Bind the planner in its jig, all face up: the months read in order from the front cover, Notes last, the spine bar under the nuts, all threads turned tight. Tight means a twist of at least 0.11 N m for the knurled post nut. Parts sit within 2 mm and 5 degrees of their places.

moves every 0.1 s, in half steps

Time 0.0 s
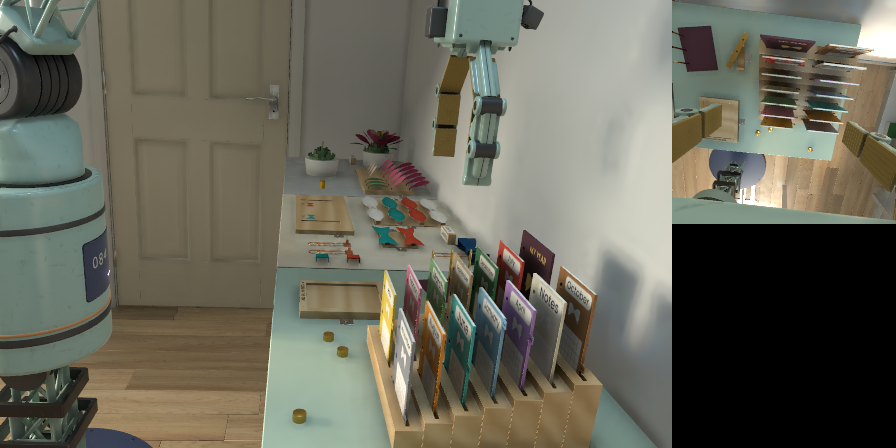C517 R543538447500600500505500400176e451389481

hold
B496500500
B485500500
B470499500
B457498500
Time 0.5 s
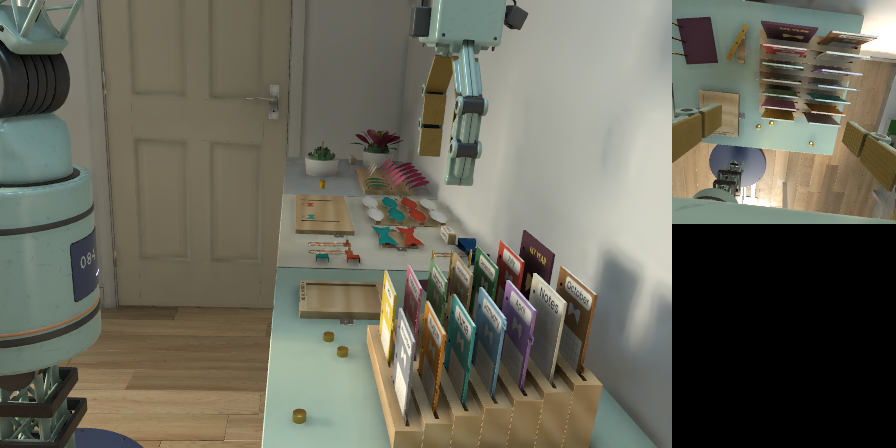C517 R536538447499600500505500400176e445389481

B448498499
B444499499
B445499500
B451498500
B461498500
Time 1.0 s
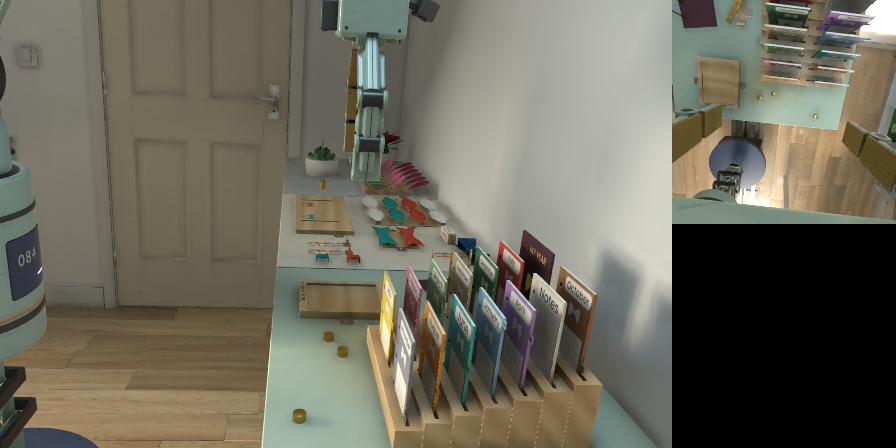C517 R508538444500600500505500400176e417389479

B474499500
B488500500
hold
hold
hold
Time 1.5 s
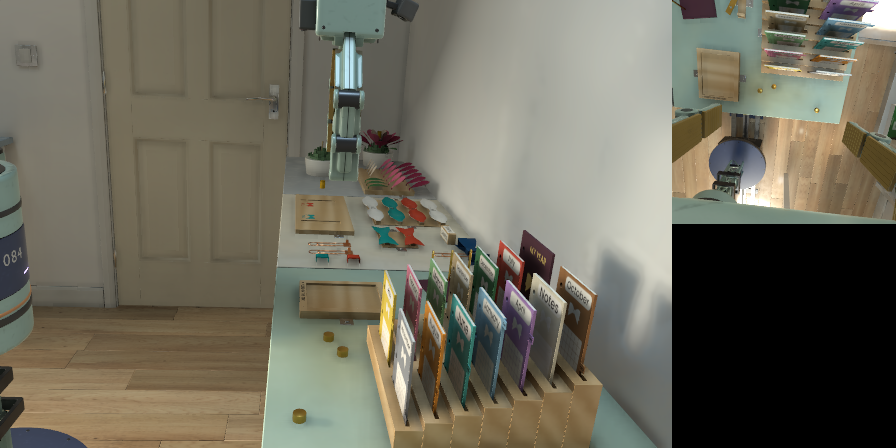C517 R503538444500600500505500400176e410389478

hold
hold
R518514528500498502460
R539528559500494502460
R556542581501492504460
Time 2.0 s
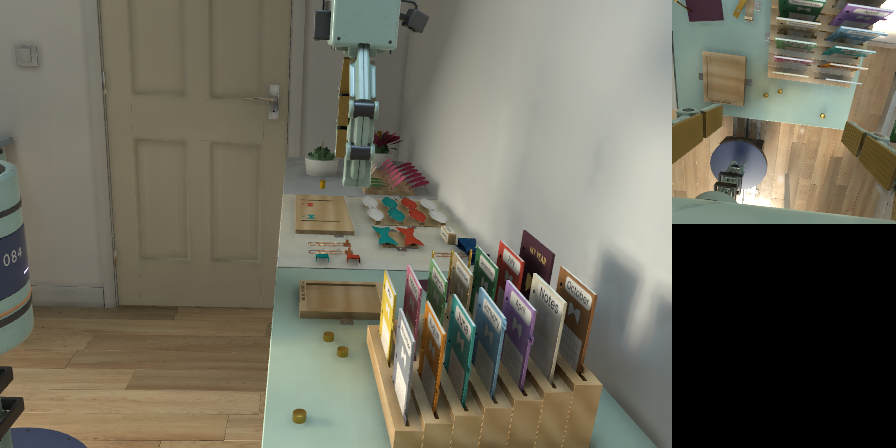C517 R509542452499600500508500400169e414391480

R557542587501492504460
R557544589500494502460
R559544590502494502460
R559544588502494500460
R559546586502494500460
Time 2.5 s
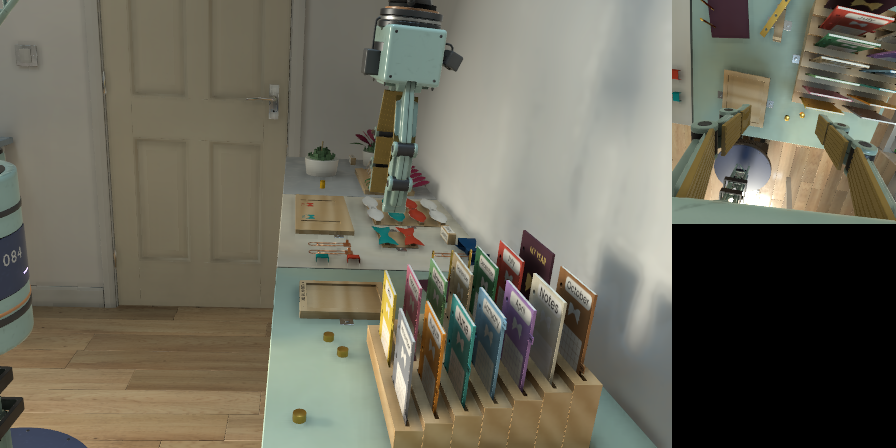C517 R524554474495600500513501401097e430402490

R557544589502494498460
R559544586502494498460
R559544588502494498460
R559544588501494496469
R559544588501494496500
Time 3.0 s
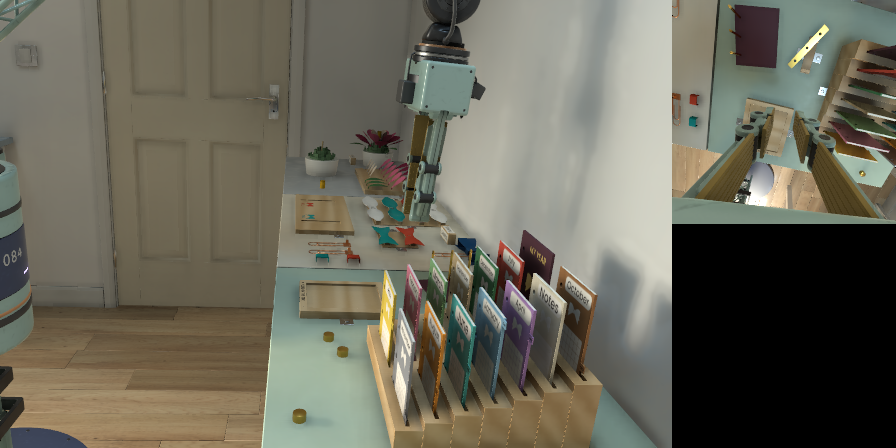C517 R539565498494600499519500402030e444415502

R559544588
R561546588501496496500
R559544588501496494500
R559544588503496492500
R559544586503496492500
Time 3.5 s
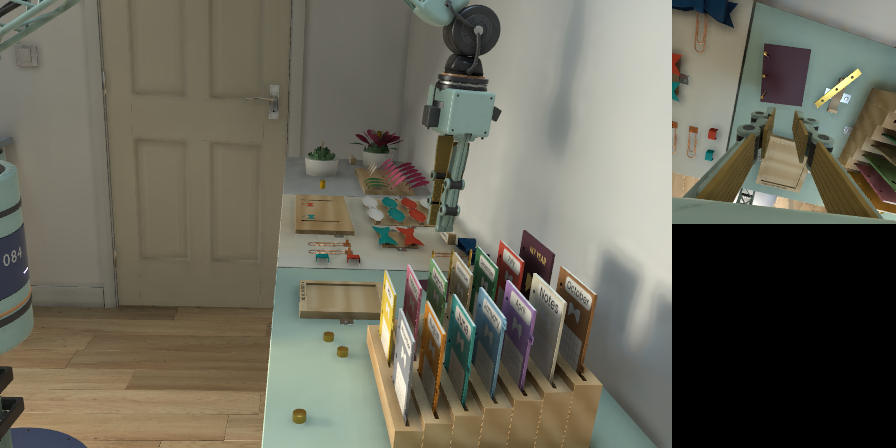C517 R555577521496600499522500403030e456430516

R556546581
R551548573501498494500
R533546548
R515538522503500493500
R504522501503500493500
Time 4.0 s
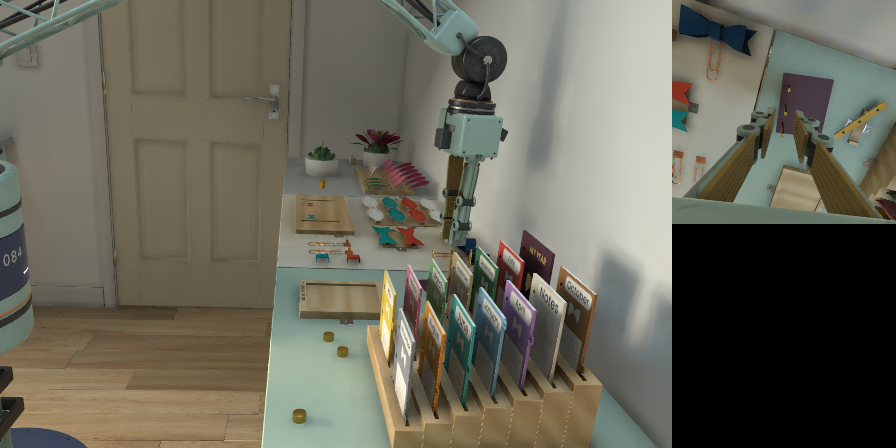C517 R564588534498600499524500403030e464444525

hold
hold
hold
hold
hold
R502500500
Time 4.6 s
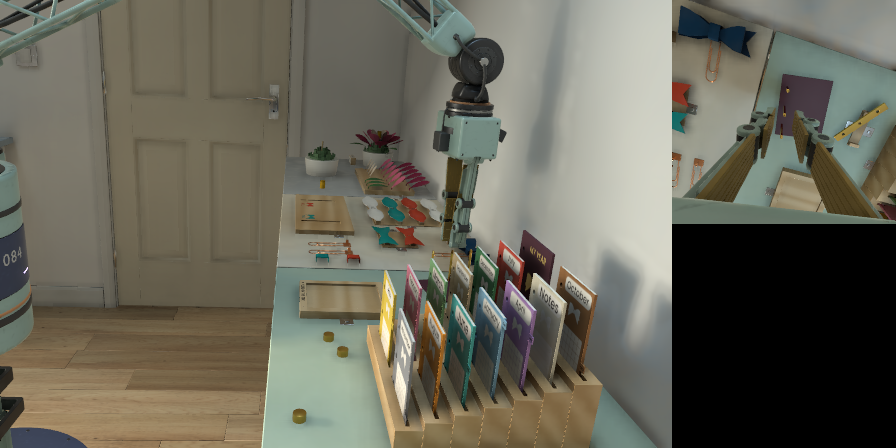C517 R564588534500600500524500403030e463442524

hold
hold
hold
R500520500
R500542500
R502556500
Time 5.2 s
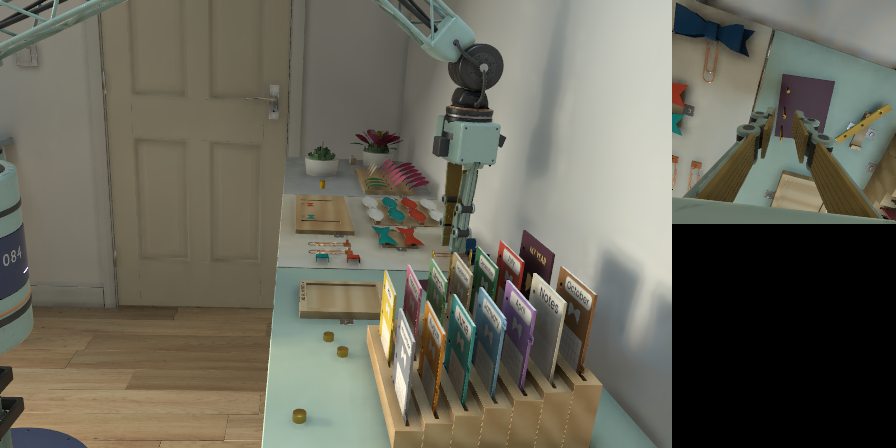C517 R564593534500600500524500403030e465445524

R502548500
R500536500
R500526500
hold
R500504500
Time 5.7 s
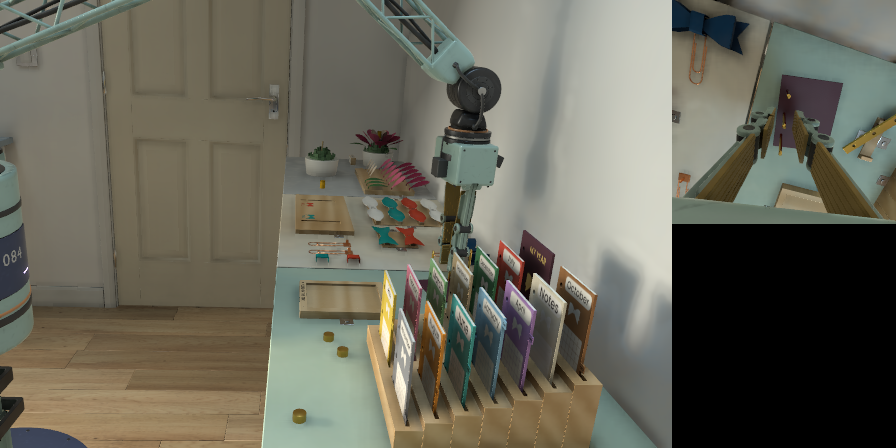C517 R564601534500600500524500403030e467450525

hold
hold
R498500500500500500470
hold
R500500500
hold
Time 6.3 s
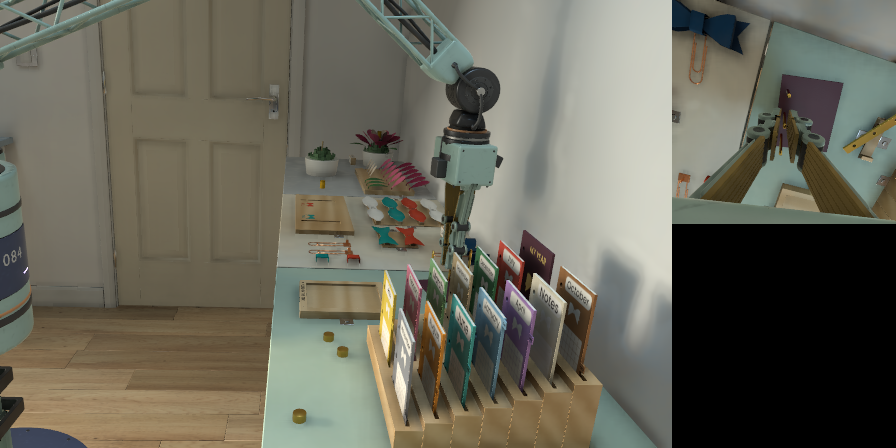C517 R564601534500600500524500403004e467450525

hold
hold
R493484497
R483454492500502500500
R459438484500504502500
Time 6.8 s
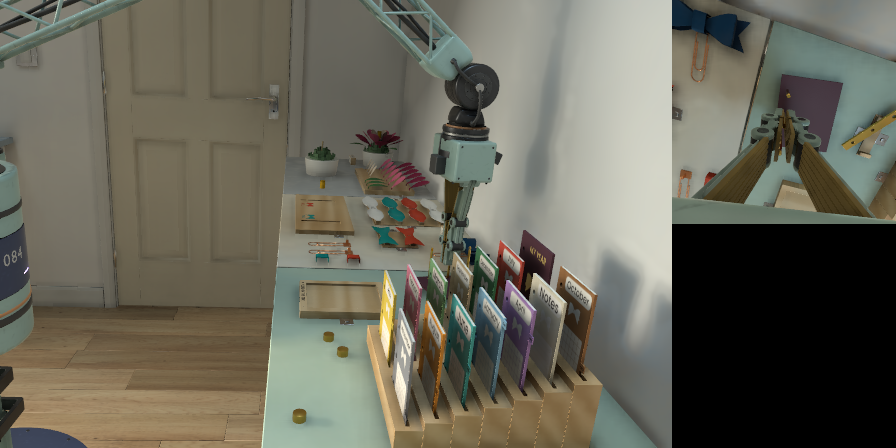C517 R562598533500600500523500403003e465446524

R427454470500506502500
R405480461501506504500
R395484459501508504500
R397482460499508506500
R397486460499508506500
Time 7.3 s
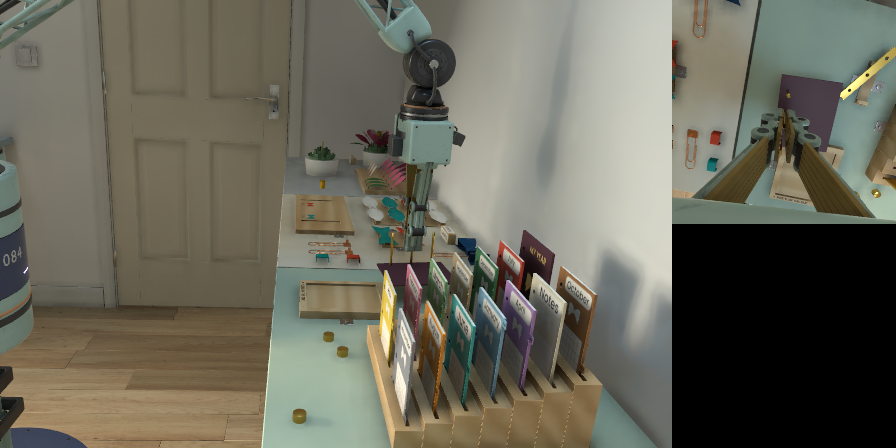C517 R539590524501600501517500401003e452425518

R397486458499508506500
R395486459499508504500
R399490460499508504500
R408500463499508504500
R431514471499508504500
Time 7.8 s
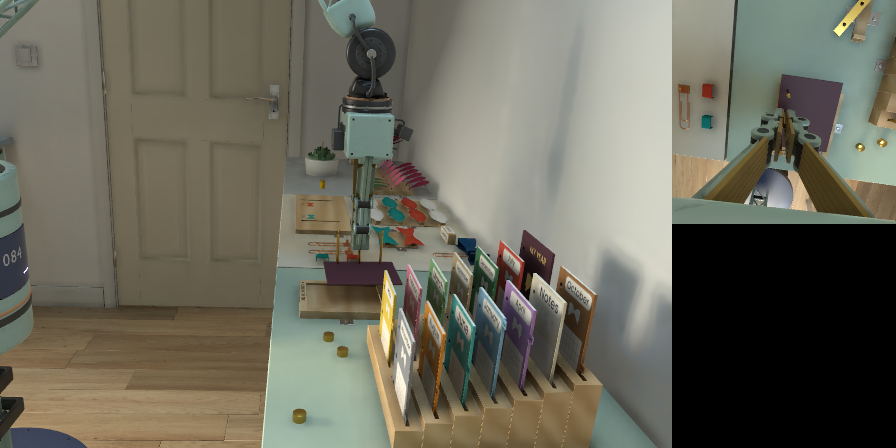C517 R515587515502600501511500401003e439409512

R464526487
R489528495
R500518500
hold
hold
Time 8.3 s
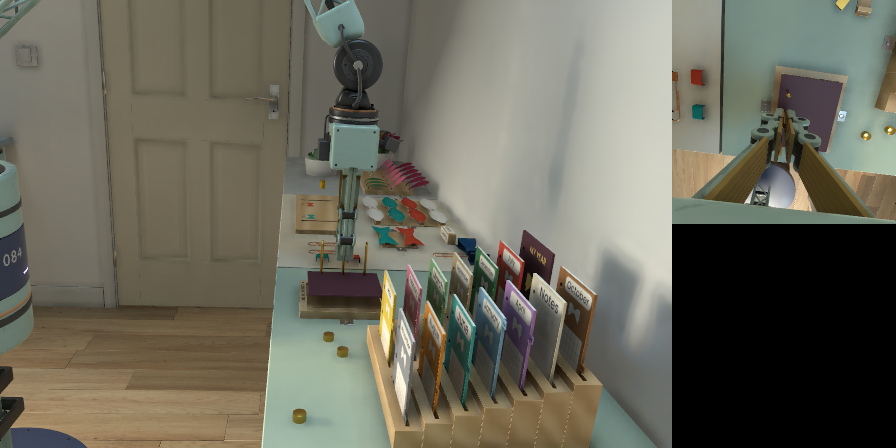C517 R508592512500600500508500400003e441411511

hold
R500516500
R500534500
R502536500
R500522500
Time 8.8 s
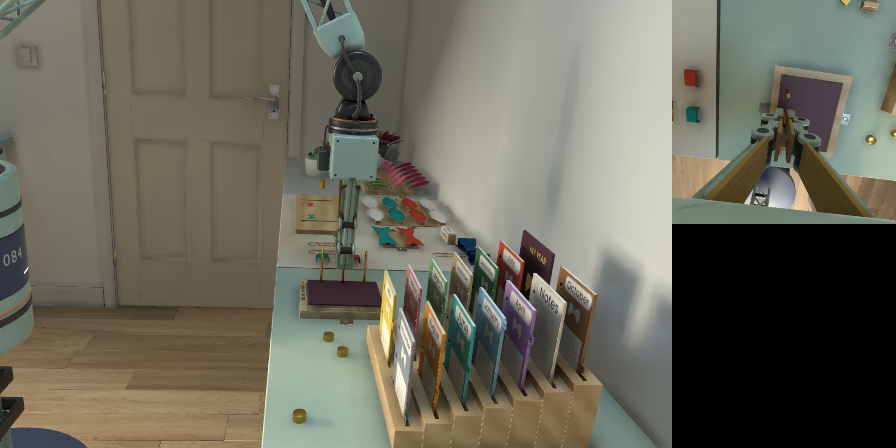C517 R508597512499600500508500400003e444414511

hold
R500502500
hold
hold
R500500500500500500524
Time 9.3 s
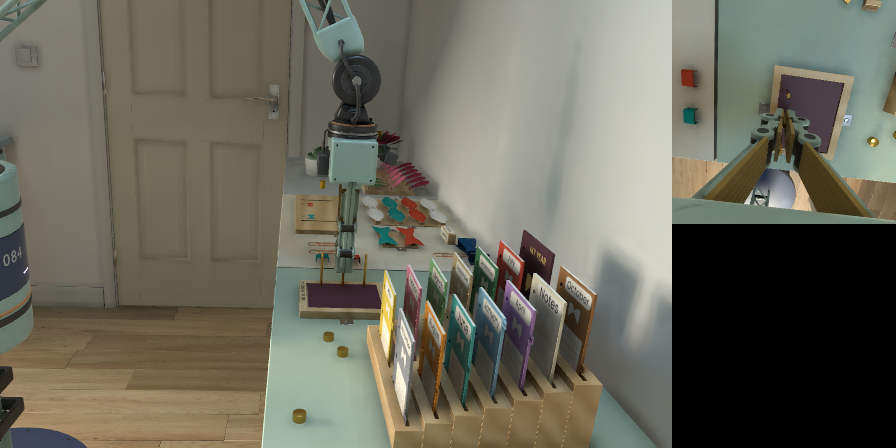C517 R508598512500600500508500400003e444415511

hold
hold
hold
hold
hold
R500464500500500500540
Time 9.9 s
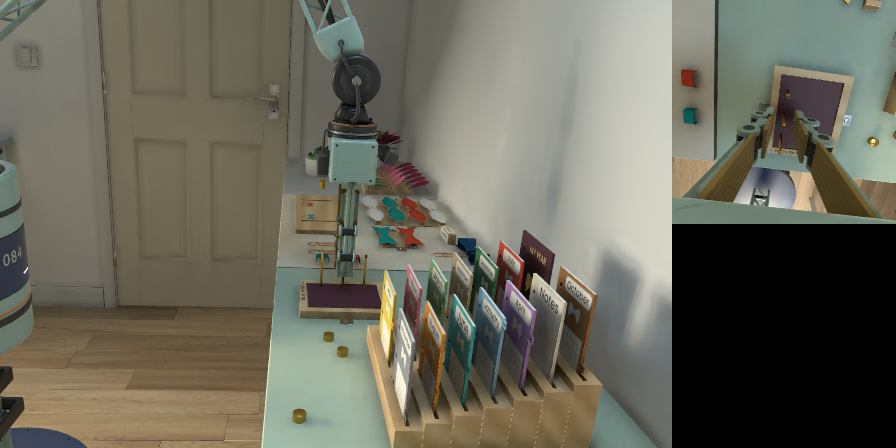C517 R508599512500600500508500400030e444415511

R501430496500500498540
R510408482499500492540
R521418463496500484540
R534434439494500475540
R542450423493500467539
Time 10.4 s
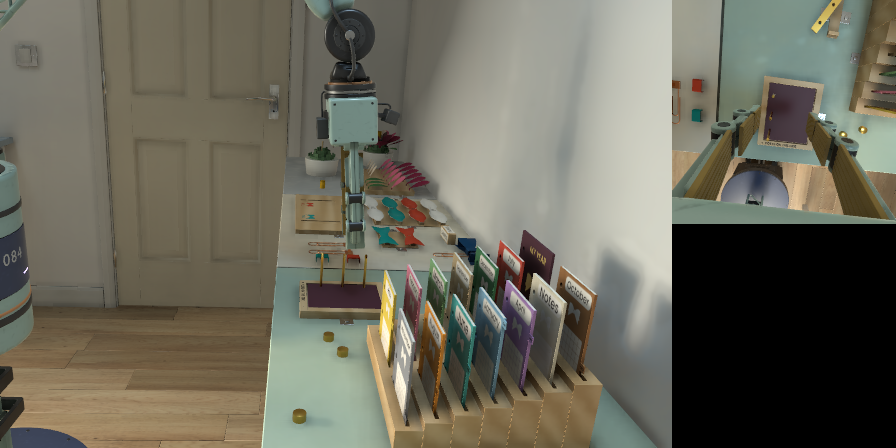C517 R512579505511599498508497400082e431401508

R548462414495500462500
R550462414494500460500
R550462410494502460500
R552466410496502460500
R547472419497500464500
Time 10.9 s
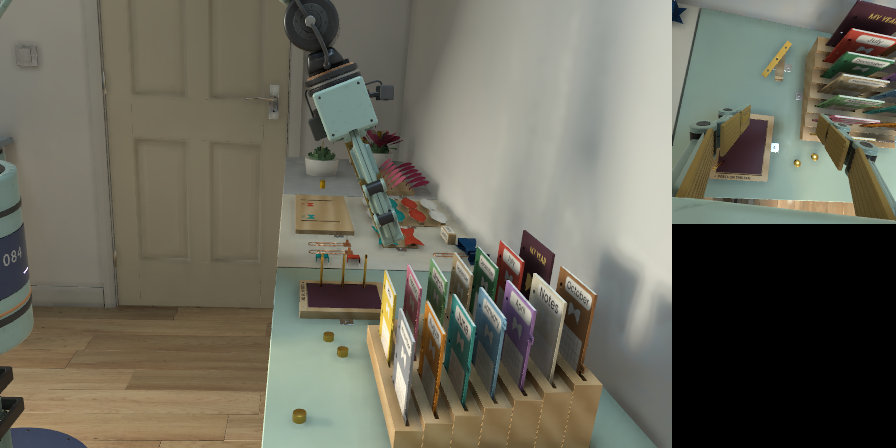C517 R525570482543590494505491401106e423395497

R540476428500500470500
R536476430500500474500
R542478423502500469500
R550478414501500464500
R553482405503500461500
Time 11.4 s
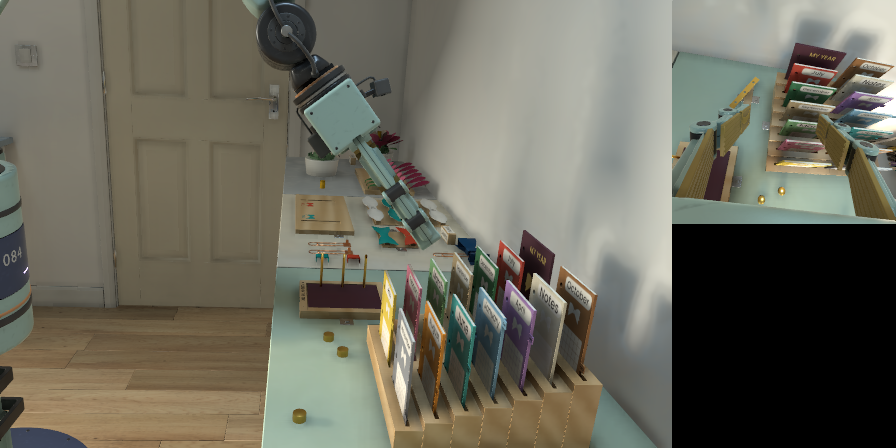C517 R536564462566575494503490400106e423398483

R553482405504498461500
R553488405506498459500
R553490405508496458500
R553494407508496458500
R550496410508494458500
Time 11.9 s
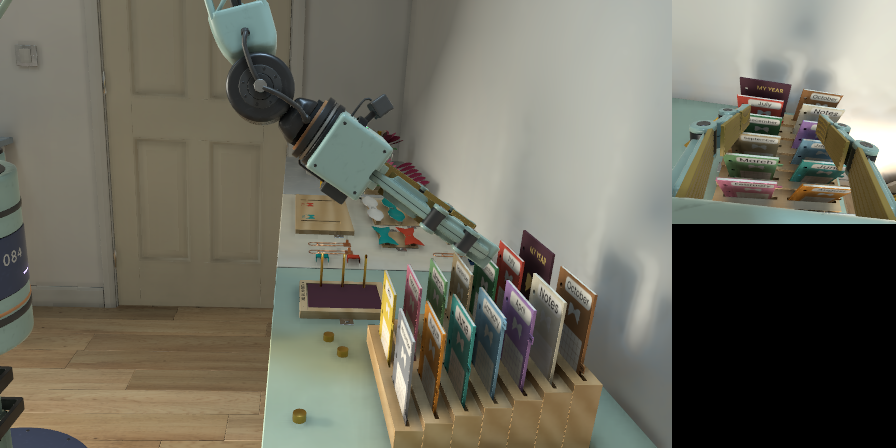C517 R550560438586550500503496400106e430411460

R548500414508494458500
R547506419508494458500
R550520438507494467500
R549534461505496475500
R540536484502498486500
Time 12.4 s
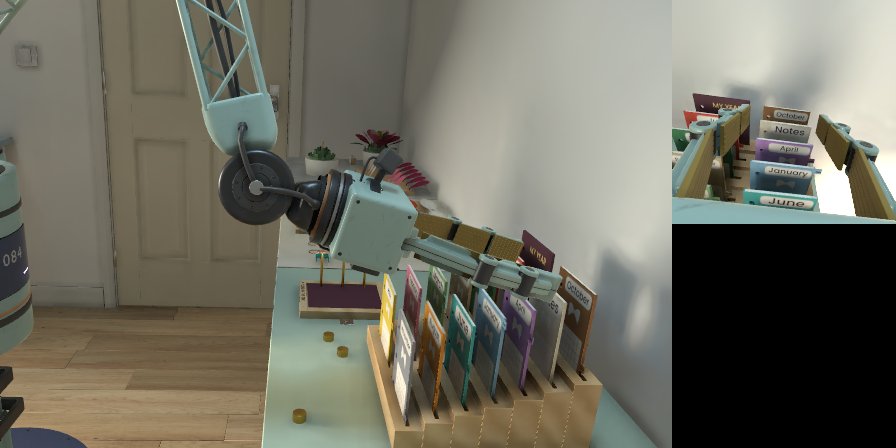C517 R562563420597524508508500400106e439435439

R530530496
R516518502499502496500
R507508503
hold
hold
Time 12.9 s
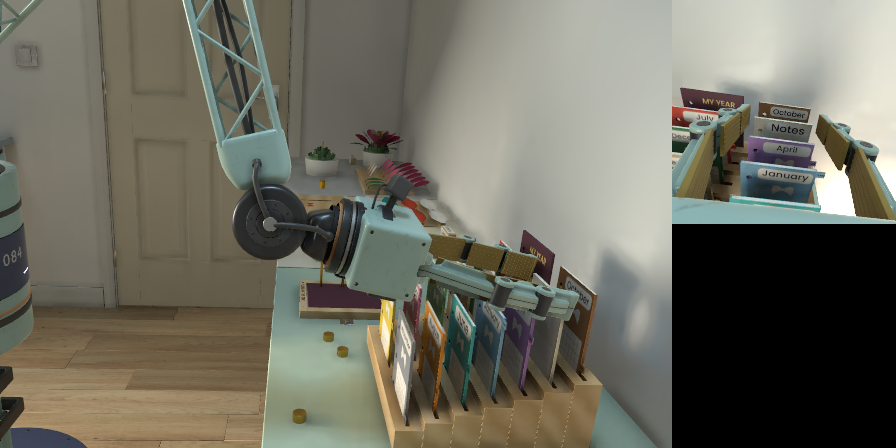C517 R566567419598521508508500400106e443441437

hold
hold
R500500500500500500474
hold
hold
hold
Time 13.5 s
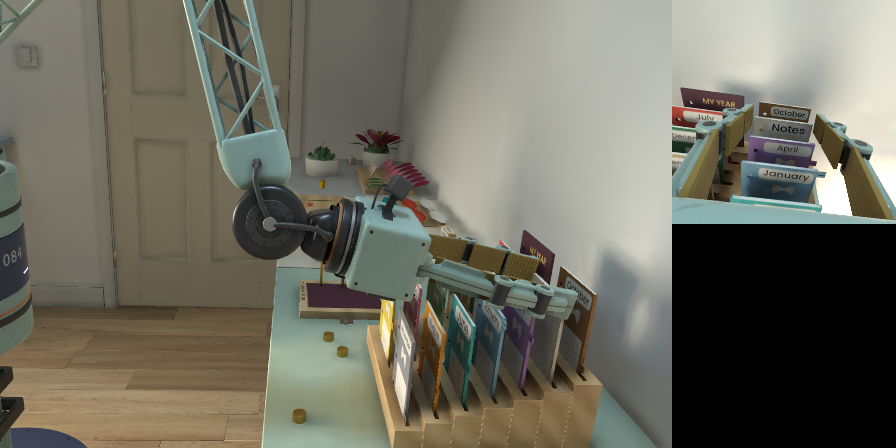C517 R566567419598521508508500400091e443441437

hold
hold
R500484500
R500450500
R500416500
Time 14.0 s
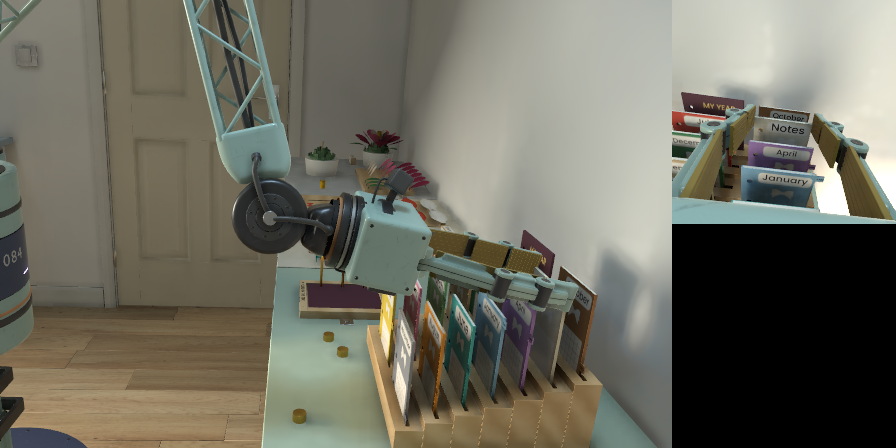C517 R566563419598520508508500400090e441438438

R500396500
R500390500
R499388504498500502500
R494400515497502508500
R483426539495506519500
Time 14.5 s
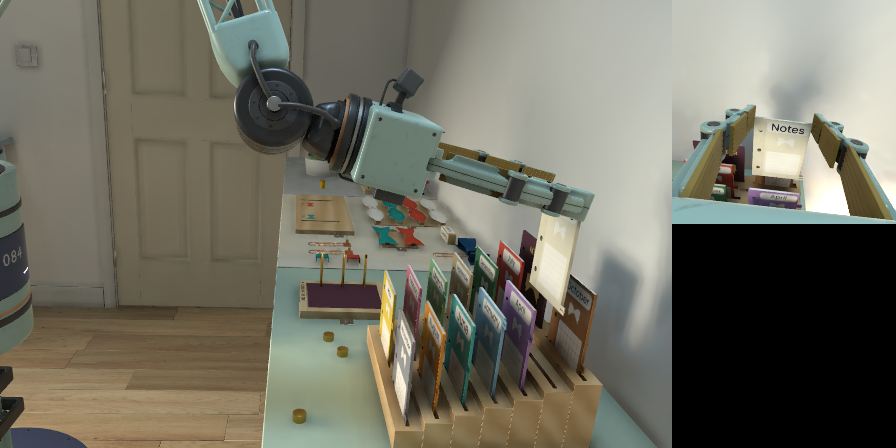C517 R566535420597523507508499400090e429417447

R472456559490512528500
R468486571487514534500
R466510576487512538500
R465522578490510540500
R461524580490508542500
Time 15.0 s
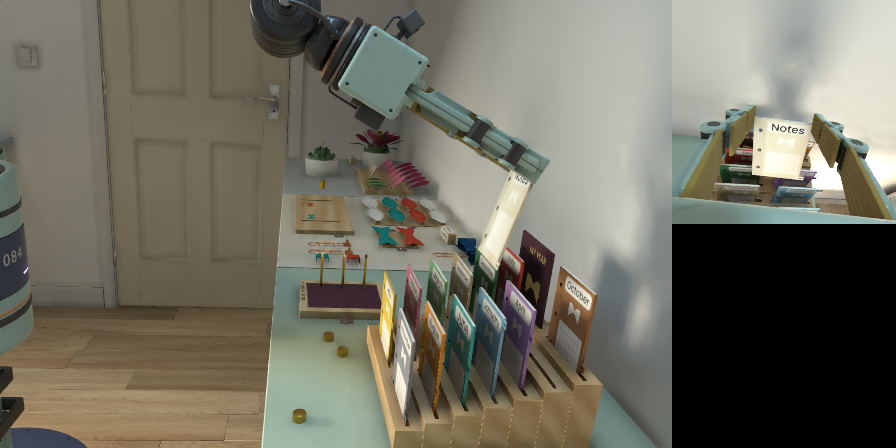C517 R558532438587549495499491400090e418397470

R461528582492508542500
R463534580492506544500
R463538580494504543500
R466540576496504539500
R473536563497504533500
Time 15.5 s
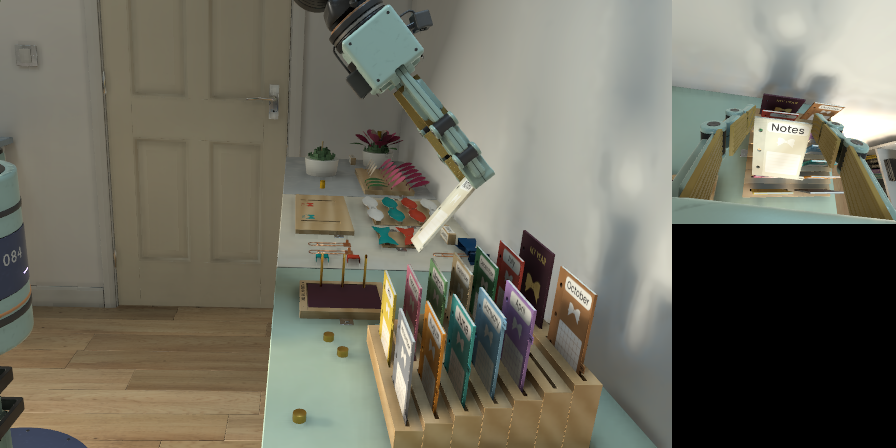C517 R548540458565575487499484401090e415390488

R476538556498502529500
R474540556500500528500
R471546565501500532500
R468552571501500538500
R468558573504500540500
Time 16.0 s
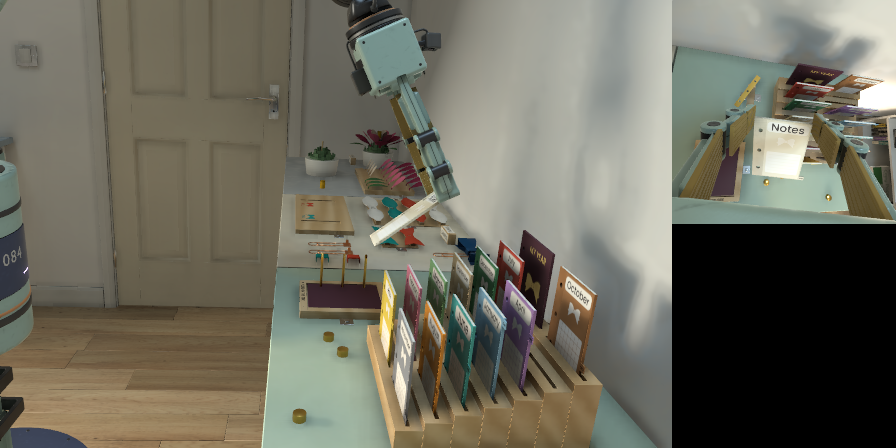C517 R541550474541590486502483401090e421393497

R468560571506500542500
R470560569508500541500
R471564569508500541500
R471566567508500539500
R471566565510500539500
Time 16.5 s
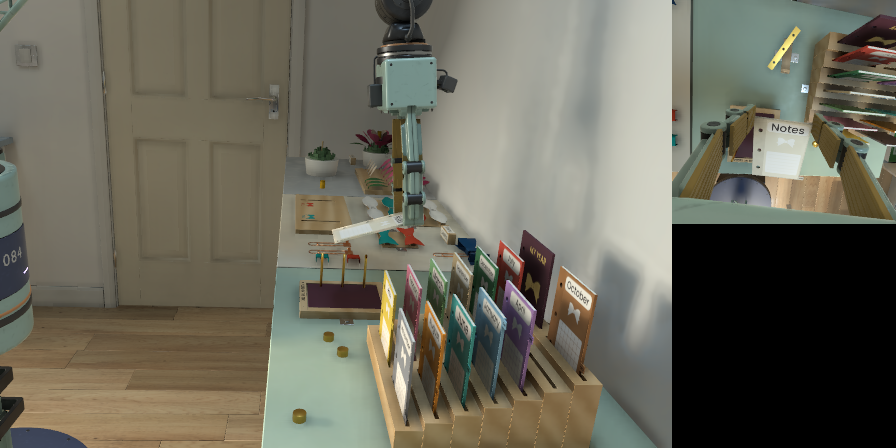C517 R532566492507599490506490401090e436406505

R471568563512500539500
R474572556513500534500
R482574541510500527500
R489570524508500517500
R495558511
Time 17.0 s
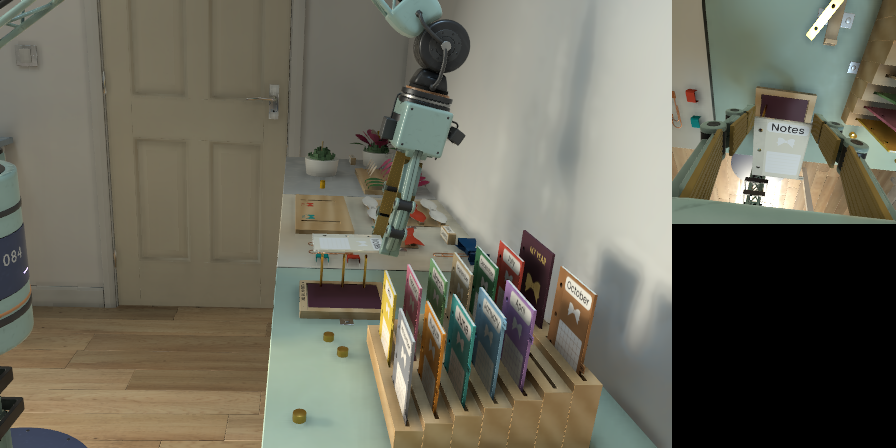C517 R527583504480598497508499400090e453425508

R498540502
R500518500
hold
hold
hold
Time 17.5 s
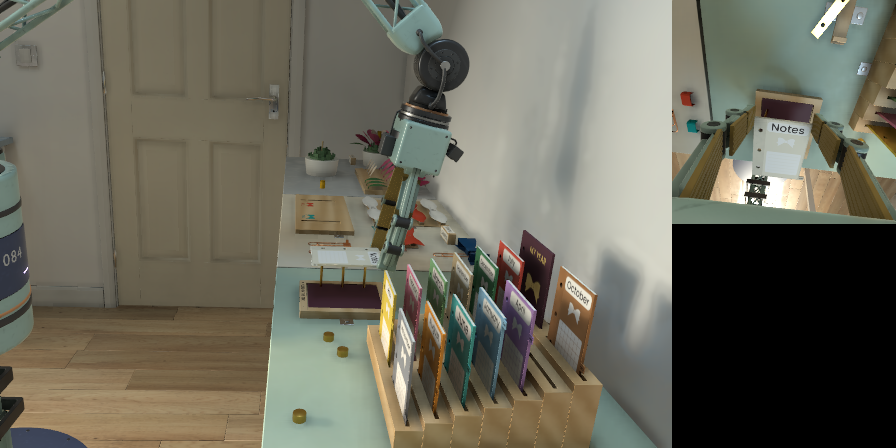C517 R526589505480598499508500400090e455428508

R500508500
R500518500
R500532500
R500544500
R500552500
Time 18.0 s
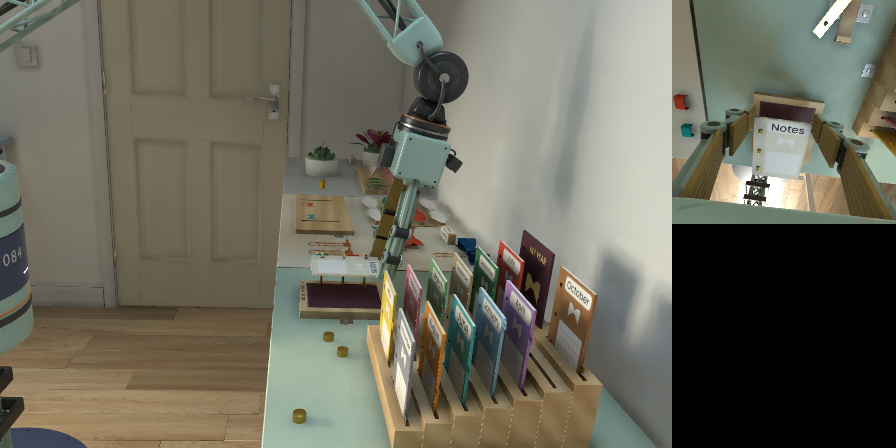C517 R526595505480598499508500400090e457432508

R500554500
R500546500
R500536500
R500518500
hold
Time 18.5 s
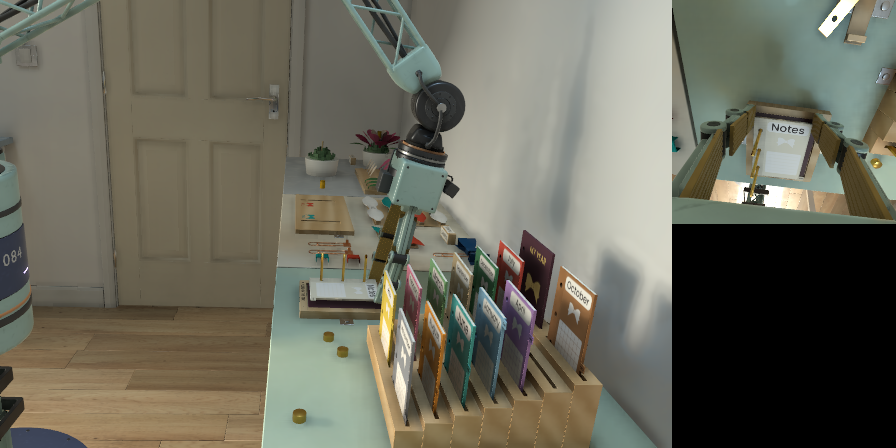C517 R526606505480598499508500400090e461438508

hold
hold
R500500500500500500513
hold
hold
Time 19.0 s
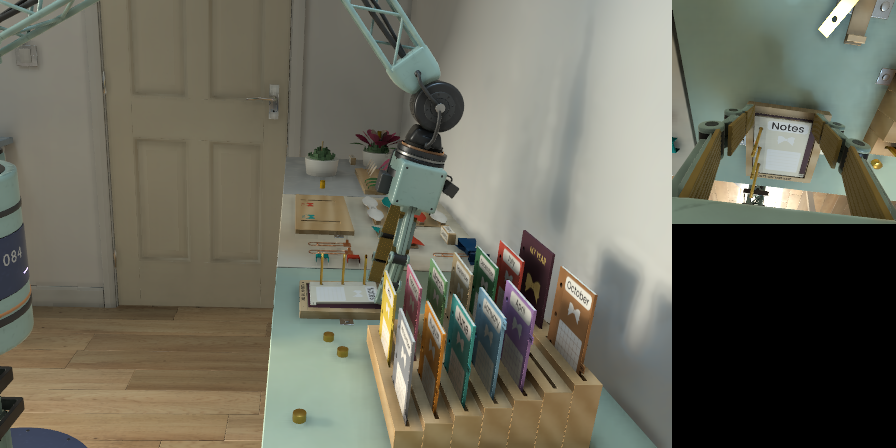C517 R526605505480598499508500400100e461438508

hold
hold
hold
R500462498
R502424498500500498500
R503394492499498492503
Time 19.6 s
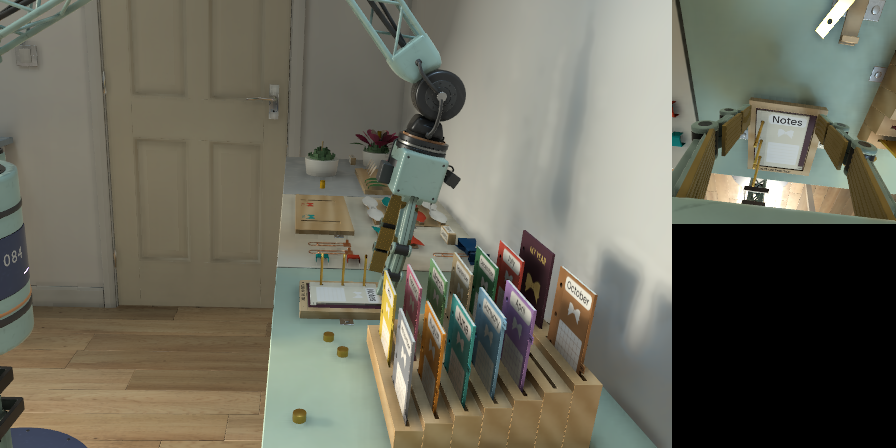C517 R527598504481598499508500400104e458433507

R506392485496498486500
R511394476495498479500
R514398470496498470500
R517418461495498464500
R516434459494496460500
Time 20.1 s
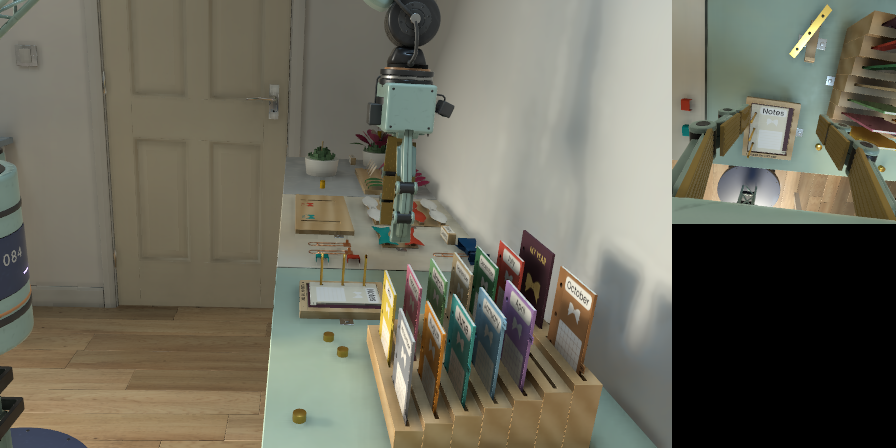C517 R529572497504600495509495401107e439409506

R518448459494496460500
R518452457496496460500
R520454455496496460500
R520458455498496460500
R520464457498496460500
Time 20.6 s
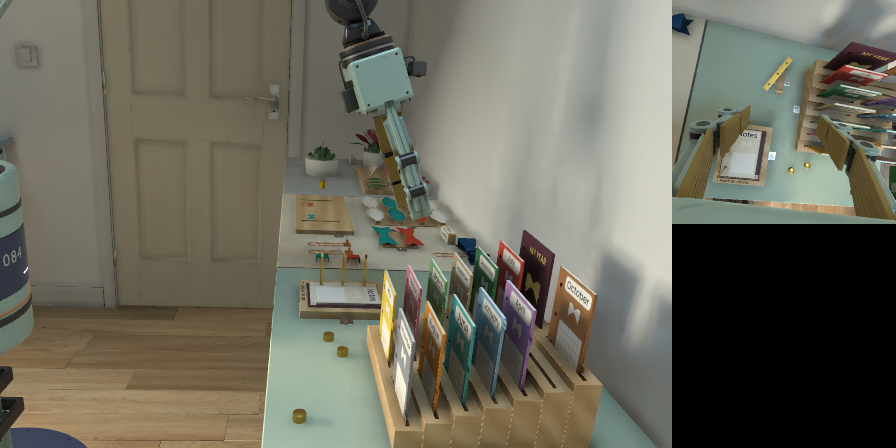C517 R534559486539592493510488401107e422394500

R519470451498498460500
R519476453500498460500
R521482449504496459500
R523488446506496459500
R523496446506496461500
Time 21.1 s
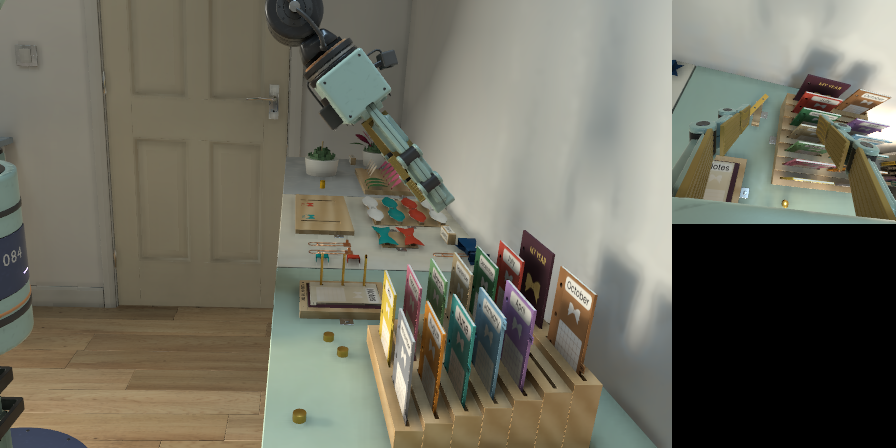C517 R540553473569572496508487401107e419393490

R523504448508496460500
R524510444510498458500
R523520446512498460500
R523526446512496460500
R521534447514496460500
